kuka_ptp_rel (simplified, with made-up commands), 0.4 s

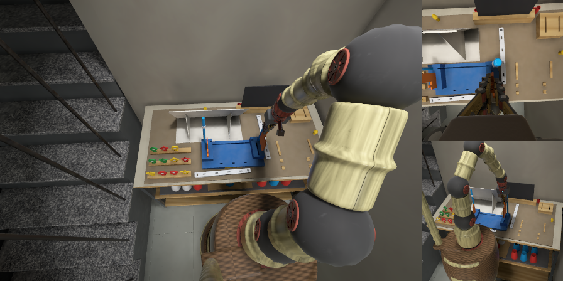R joints 21 2 37 110 9 20 -23, 491 -157 260, 20 -2 -98, -9 -100 1, 5. Torso joints 325. Base. Camera 40 182 1038, 48 -7 -88, -14 -99 0

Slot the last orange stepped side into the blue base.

PTP_REL {A1 -0.37, A2 3.66, A3 1.46, A4 -0.48, A5 4.12, A6 -4.72, A7 -4.28}
GRIP(0.0)
SET_torso({t1 -1.7})
